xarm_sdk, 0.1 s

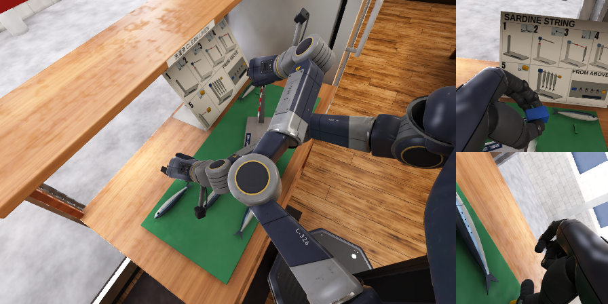R 628 40 72, 41 -27 -87, 89 34 31, 26, tips 16 19 107, 16 75 108, 7 43 74, -10 40 66, -21 39 60. L 511 -319 253, 24 -60 -77, -93 -37 0, 12, tips 15 -32 124, 24 -59 125, 6 -59 125, -10 -43 56, -22 -42 51. Base. Camera 262 224 695, 36 -43 -83, -85 -51 -10
right.set_servo_cartesian([628.1, 40.2, 71.9, 160.1, 22.0, 103.1])
right.set_gripper_position(226)
right.move_thumb(15.9, 18.6, 106.7)
right.move_index(16.3, 75.0, 107.5)
right.move_middle(6.6, 43.2, 74.5)
right.move_ring(-9.7, 40.3, 66.0)
right.move_little(-21.4, 38.7, 59.8)
left.set_servo_cartesian([511.4, -319.3, 252.8, -180.0, -40.1, -68.0])
left.set_gripper_position(107)
left.move_thumb(15.2, -32.3, 123.8)
left.move_index(23.9, -59.3, 125.2)
left.move_middle(6.1, -59.3, 125.2)
left.move_ring(-10.0, -42.9, 55.7)
left.move_little(-22.0, -41.9, 50.8)
base.move(0.0, 0.0, 0.0)

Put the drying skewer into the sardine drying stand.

right.set_servo_cartesian([630.1, 64.6, 66.7, 165.6, 13.8, 96.7])
right.set_gripper_position(229)
right.move_thumb(16.5, 18.6, 107.1)
right.move_index(16.1, 75.5, 108.1)
right.move_middle(6.6, 43.2, 74.1)
right.move_ring(-9.7, 40.3, 65.8)
right.move_little(-20.9, 38.7, 59.3)
left.set_servo_cartesian([511.4, -318.7, 253.2, -180.0, -40.1, -68.1])
left.set_gripper_position(0)
left.move_thumb(19.1, -60.7, 111.0)
left.move_index(21.2, -44.6, 119.3)
left.move_middle(5.2, -44.5, 118.1)
left.move_ring(-10.2, -43.2, 55.6)
left.move_little(-21.6, -41.9, 50.7)
base.move(-0.2, -0.1, 0.0)
